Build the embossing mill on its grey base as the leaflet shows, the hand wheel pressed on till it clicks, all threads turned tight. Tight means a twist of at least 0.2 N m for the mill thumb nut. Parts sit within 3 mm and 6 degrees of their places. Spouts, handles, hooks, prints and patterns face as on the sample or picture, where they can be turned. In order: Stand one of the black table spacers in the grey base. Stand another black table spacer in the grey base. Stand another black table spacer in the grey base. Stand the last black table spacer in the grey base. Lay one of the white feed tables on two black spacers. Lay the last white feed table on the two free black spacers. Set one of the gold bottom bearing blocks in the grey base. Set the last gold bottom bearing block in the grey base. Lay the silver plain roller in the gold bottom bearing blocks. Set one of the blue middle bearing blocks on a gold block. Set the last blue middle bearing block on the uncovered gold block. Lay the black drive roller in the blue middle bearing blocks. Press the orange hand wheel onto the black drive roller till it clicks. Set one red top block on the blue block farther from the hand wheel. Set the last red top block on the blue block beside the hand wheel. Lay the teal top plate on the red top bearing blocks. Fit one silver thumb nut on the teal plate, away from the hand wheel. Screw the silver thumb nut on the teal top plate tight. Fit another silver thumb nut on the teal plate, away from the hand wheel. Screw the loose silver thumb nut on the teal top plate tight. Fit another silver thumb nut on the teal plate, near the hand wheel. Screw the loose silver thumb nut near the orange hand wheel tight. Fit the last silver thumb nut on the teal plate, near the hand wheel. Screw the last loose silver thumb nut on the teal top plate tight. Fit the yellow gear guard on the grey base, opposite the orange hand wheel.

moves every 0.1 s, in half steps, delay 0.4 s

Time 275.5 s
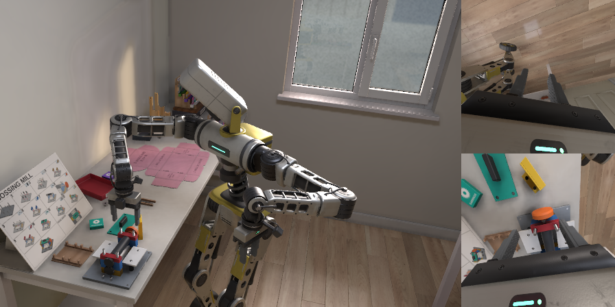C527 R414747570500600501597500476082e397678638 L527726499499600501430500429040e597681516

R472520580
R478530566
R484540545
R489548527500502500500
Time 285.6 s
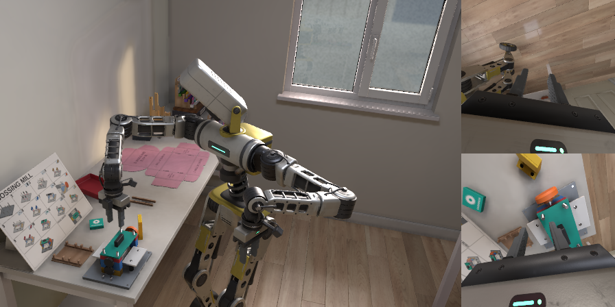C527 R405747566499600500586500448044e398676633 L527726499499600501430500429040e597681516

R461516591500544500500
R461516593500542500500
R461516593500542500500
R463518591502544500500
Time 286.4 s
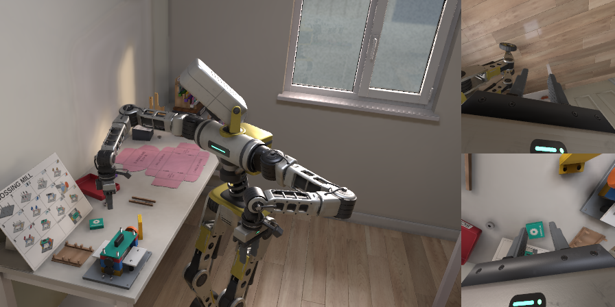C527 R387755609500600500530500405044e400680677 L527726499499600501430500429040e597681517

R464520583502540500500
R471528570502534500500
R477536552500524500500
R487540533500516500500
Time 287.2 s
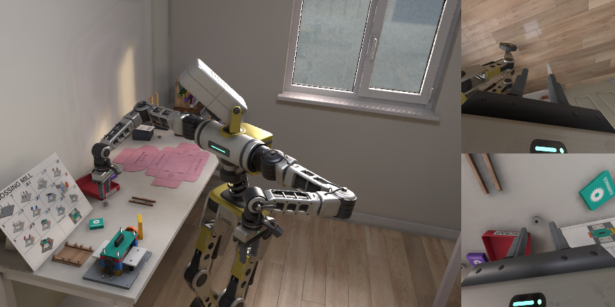C527 R373766641500600500477500403044e410683696 L527726499499600501430500429040e597681516

R500502498
hold
hold
hold
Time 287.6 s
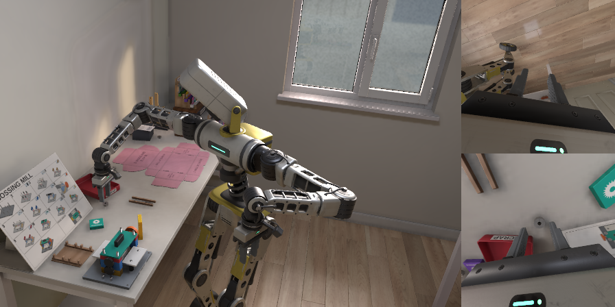C527 R373771642500600500476500403044e409684695 L527726499499600501430500429040e597681516

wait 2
R500506498
R502514498
R502526498
R502532498500502502500
R500528498
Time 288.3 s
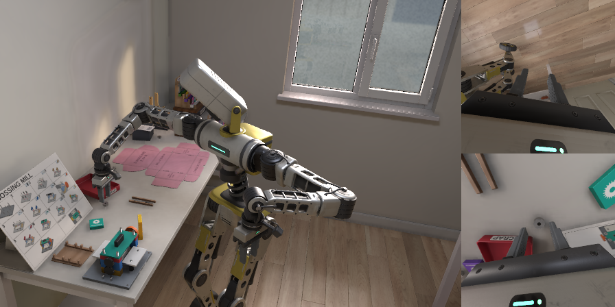C527 R373771641500600500476500403044e409684695 L527726499499600501430500429040e597681516

R500520498e489498487
R500510500
hold
hold
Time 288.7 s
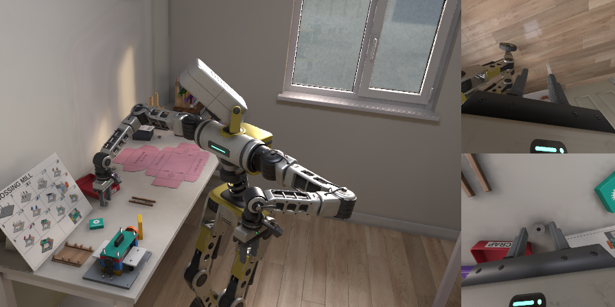C527 R373778641499600500475500403044e408685693 L527726499499600501430500429040e597681516

R500500500500500500469
hold
hold
hold
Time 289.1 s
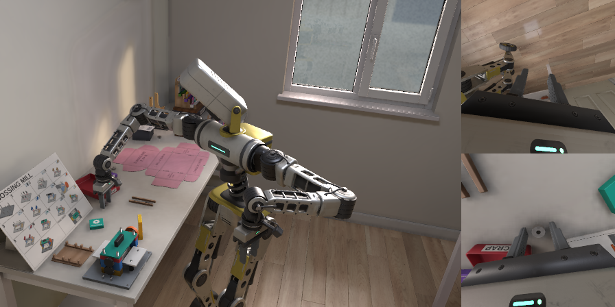C527 R373779641499600500475500403044e407684692 L527726499499600501430500429040e597681516

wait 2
R500490500
R500478498
R500460496
R503446492500498500500
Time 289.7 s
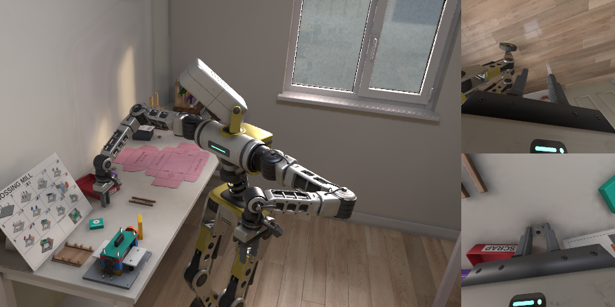C527 R373779641499600500475500403024e407684692 L527726499499600501430500429040e597681516

R508440477500496500500
R516444457500494498500
R526456434502492498500
R532468415502488500500
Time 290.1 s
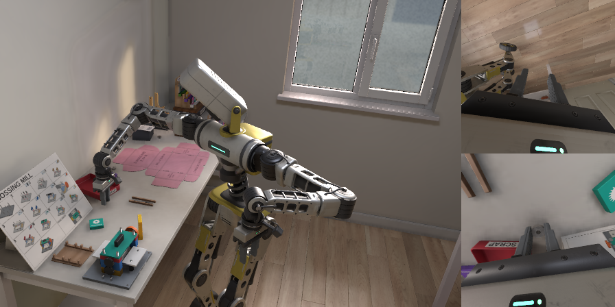C527 R373774641499600500475500403024e408684693 L527726499499600501430500429040e597681516

R535474405500486500500
R535476403500488500500e466488434
R537478403498488500500e471488425
R537478403498486498500e473488421
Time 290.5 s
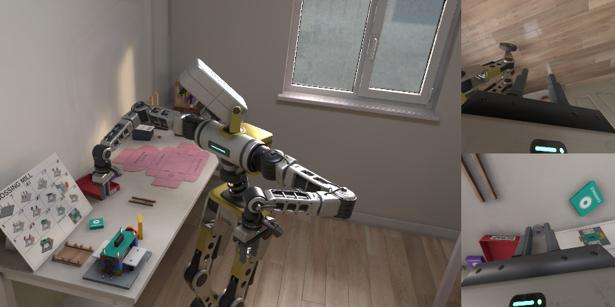C527 R378761629500600501481501402024e405682689 L527726499499600501430500429040e597681516

R537478403500486498500e476490413
R536476401500488500500e482488412
R538478401498488500500
R537476403500486500500
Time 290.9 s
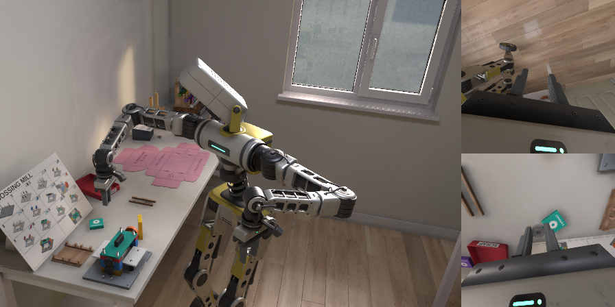C527 R386756608500600500491500400024e399680673 L527726499499600501430500429040e597681517

R537476403500486500500
R537478403500486500500
R535478403500488500500e515488405
R535478403498488500500
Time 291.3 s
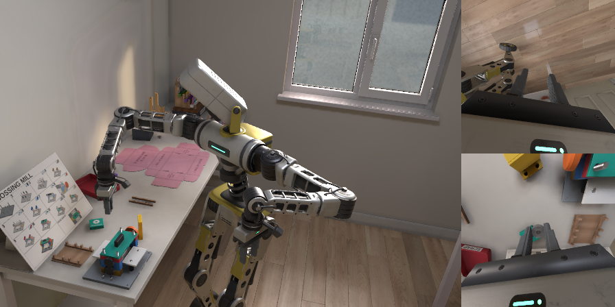C527 R394751586500600500501500400024e396678653 L527726499499600501430500429040e597681516

R535476403498486500500
R537476403500486500500
R537478403500488500500
R535482407498488500500e548498414
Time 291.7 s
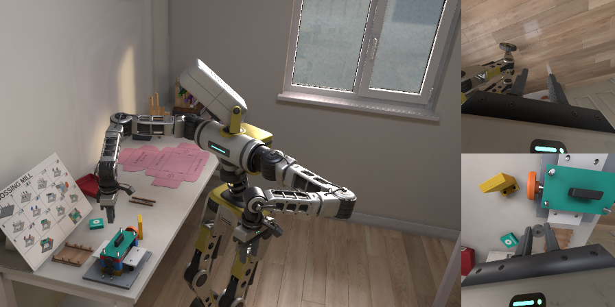C527 R401747567500600501510501401024e398676636 L527726499499600501430500429040e597682516

R530494420498488500500
R524508438498492502500
R514526459500496502500
R506534478500496500500
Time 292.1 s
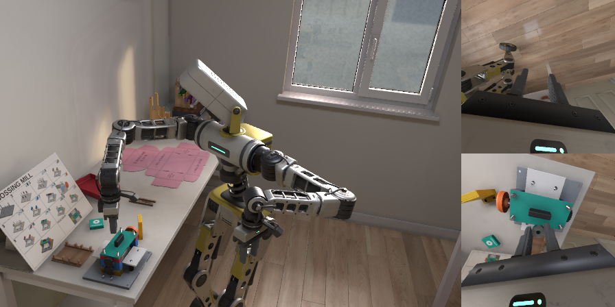C527 R411741542501600501521501402024e408676611 L527726499499600501430500429040e596681516

R501530492
R498520498
R500510500
hold
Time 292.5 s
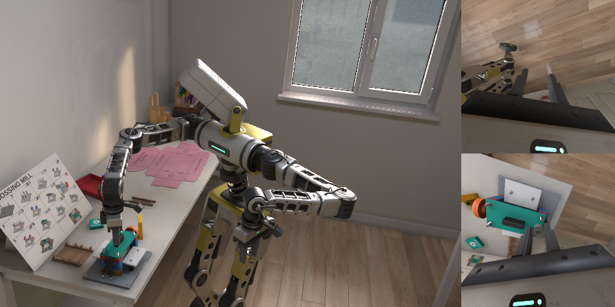C527 R415744530500600501527501404024e416680601 L527726499499600501430500429040e597681516

hold
hold
hold
hold
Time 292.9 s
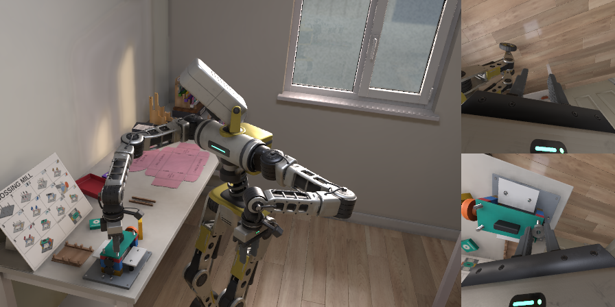C527 R415748530500600501528501404024e416682601 L527726499499600501430500429040e597681517

hold
R500504500
R500508498498502502500
R502512498
R502512500
R500512500
R500510500
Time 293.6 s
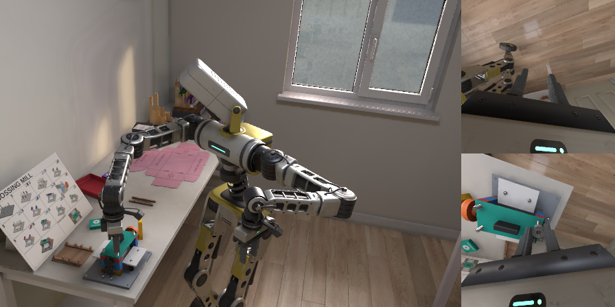C527 R415749530500600500527500404024e416682601 L527726499499600501430500429040e597681517

R500506500
hold
hold
R500506500
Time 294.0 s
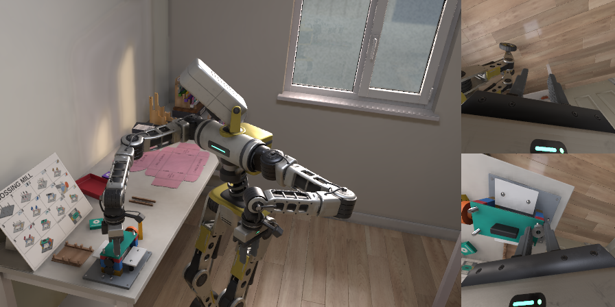C527 R416751530500600500527500404024e416684601 L527726499499600501430500429040e597681517

R500512500
R500514500
R500510500500506498500
R500506500500542498500e502498496
R502504500500582500500
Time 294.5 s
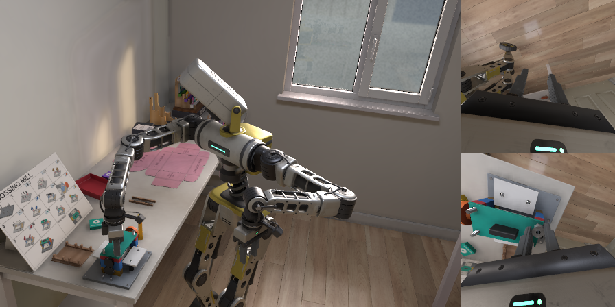C527 R416752530500600500527500404024e417684601 L527726499499600501430500429040e597681517

R500504500500600500500
R500504500500604498500e500500500
R500504500500604498500
R500504500500604500500e500496502
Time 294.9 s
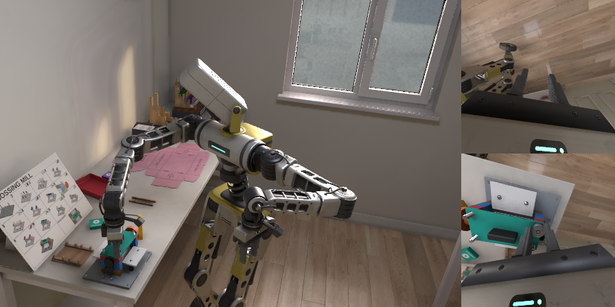C527 R416754529500600500505500400023e417684600 L527726499499600501430500429040e597681517

R502504500500604500500
R502504502500604500500
R502504502500602498500e500492500
R502504502500602498500
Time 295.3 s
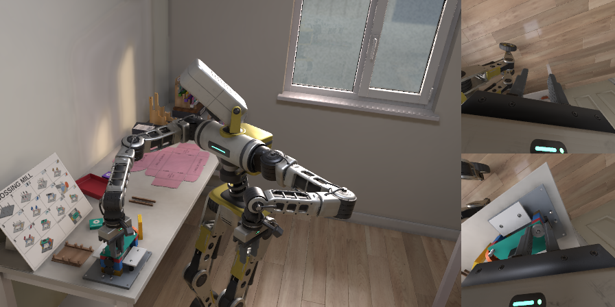C527 R416754529500600499433500425023e417684600 L527726499499600501430500429040e597682516

R502504502500604500500
R502504502500604500500
R502504502500604498500e500496500
R502504502500602498500
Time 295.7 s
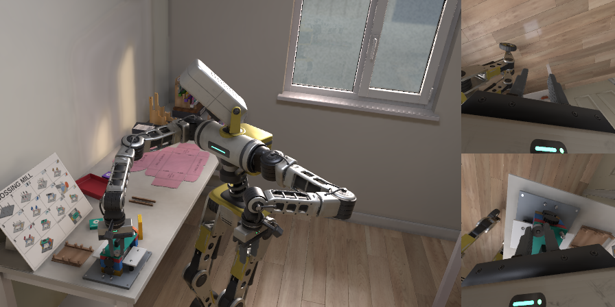C527 R415754529500600499400500493023e417683600 L527725499499600501430500429040e597681516

R502504502500602500500
R502502500500604500500e502494498
R502502500500604500500
R502502500500602500500
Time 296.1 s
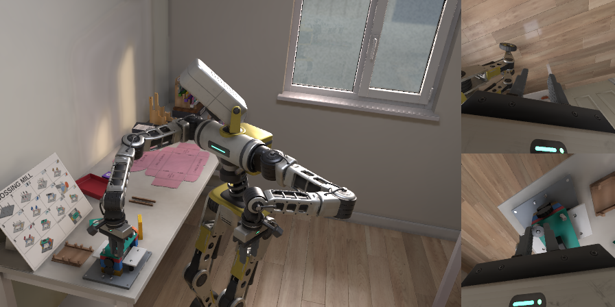C527 R415754529499600499425500566023e417682600 L527726499499600501430500429040e597682516

R502502500498602500500e500494498
R502502500498602500500
R502502500498602500500
R502502500498602500500e502494498 Le500502500
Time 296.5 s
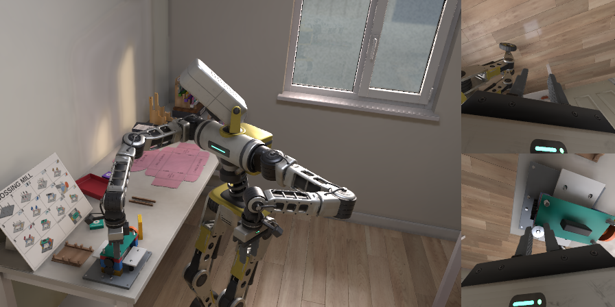C527 R415754529499600500493500600023e418681599 L527726499499600501430500429040e596681516

R502502500498602500500
R502502500498596500510
R502502500498560500500
R502502500500520500500
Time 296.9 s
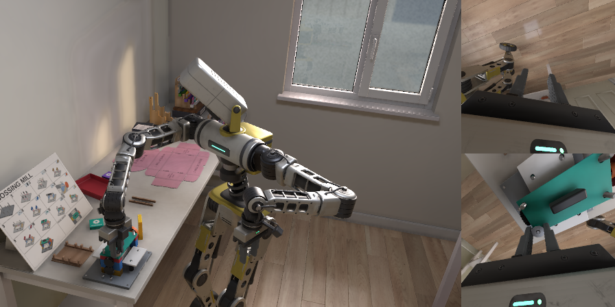C527 R415754530499600500566501576023e418680599 L527726499499600501430500429040e597681517

Re504492498
R500500500500492500500
R498498498500454500500
R498498500500416500500
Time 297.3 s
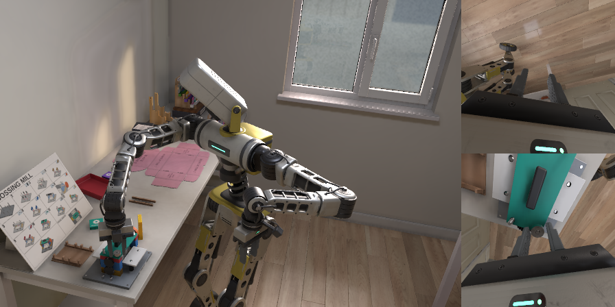C527 R416754530499600500596501529033e418680599 L527726499499600501430500429040e597681517

R500500500500398500500
R500500500500394500500e498502500
R500500500500394500500
R500500500500396500500
